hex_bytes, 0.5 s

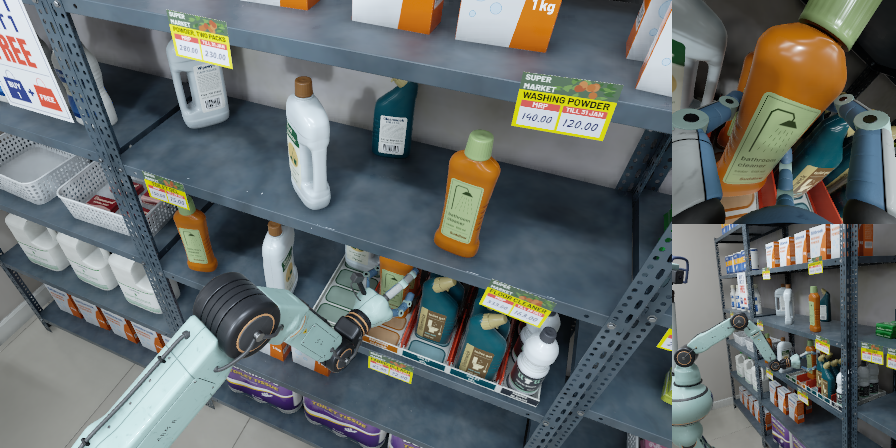R 154 895 750, 66 -2 75, 75 2 -66, 93, tips 0 -56 147, 45 29 148, -45 29 147. Base. Camera 1071, 0 69 72, 100 0 0

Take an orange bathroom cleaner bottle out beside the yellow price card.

86D8FD44B8837FF80373C800800800800800800800800800800800800
